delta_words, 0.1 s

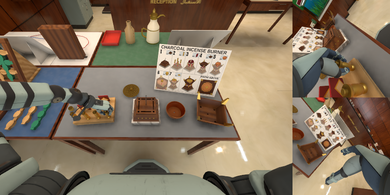R 472 238 179, 0 100 0, 0 0 100, 81, tips 13 -11 103, 20 89 104, 5 90 105, -9 34 55. L -220 582 292, 0 100 1, -99 0 -17, 14, tips 13 -24 104, 20 -51 105, 5 -51 105, -9 -34 52. Base. Head 0 55. Camera 657, 0 82 57, 100 0 0

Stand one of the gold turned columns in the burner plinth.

R right 0t500500500i500500500m500500500r500500500 L up 1 close 14t501489497i499505498m500505498r500500499 B500500500 E499500
